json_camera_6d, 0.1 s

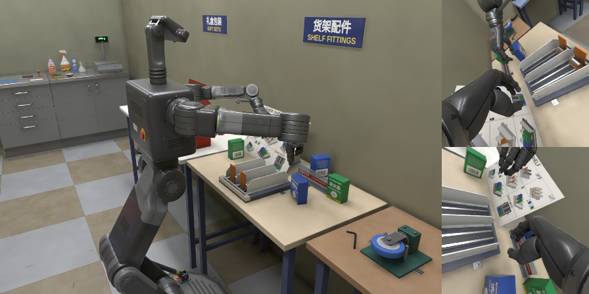R 314 63 1558, 6 90 44, 20 -44 88, 22, tips 15 28 124, 23 65 125, 6 65 125, -10 40 66, -21 39 60. L 205 -61 1725, 2 93 37, -53 -31 79, 20, tips 15 -29 124, 24 -64 126, 6 -64 125, -10 -40 66, -22 -39 60. Base. Camera 786, -2 -93 -37
{"right": {"position": [0.314, 0.063, 1.558], "rotation": [-0.977, -0.039, 0.208, 0.203, -0.438, 0.875], "gripper": 0.022, "thumb": [0.015, 0.028, 0.124], "index": [0.023, 0.065, 0.125], "middle": [0.006, 0.065, 0.125], "ring": [-0.010, 0.040, 0.066], "little": [-0.021, 0.039, 0.060]}, "left": {"position": [0.205, -0.061, 1.725], "rotation": [-0.845, 0.215, -0.490, -0.534, -0.306, 0.788], "gripper": 0.020, "thumb": [0.015, -0.029, 0.124], "index": [0.024, -0.064, 0.126], "middle": [0.006, -0.064, 0.125], "ring": [-0.010, -0.040, 0.066], "little": [-0.022, -0.039, 0.060]}, "base": [0.000, 0.000, 0.000]}

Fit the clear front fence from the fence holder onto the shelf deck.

{"right": {"position": [0.353, 0.066, 1.572], "rotation": [-0.873, -0.120, 0.473, 0.478, -0.406, 0.779], "gripper": 0.022, "thumb": [0.015, 0.028, 0.124], "index": [0.023, 0.065, 0.125], "middle": [0.006, 0.065, 0.125], "ring": [-0.010, 0.040, 0.066], "little": [-0.021, 0.039, 0.059]}, "left": {"position": [0.205, -0.060, 1.726], "rotation": [-0.845, 0.214, -0.490, -0.534, -0.306, 0.788], "gripper": 0.020, "thumb": [0.015, -0.029, 0.124], "index": [0.024, -0.064, 0.126], "middle": [0.006, -0.064, 0.125], "ring": [-0.010, -0.040, 0.065], "little": [-0.021, -0.039, 0.059]}, "base": [0.000, 0.000, 0.000]}
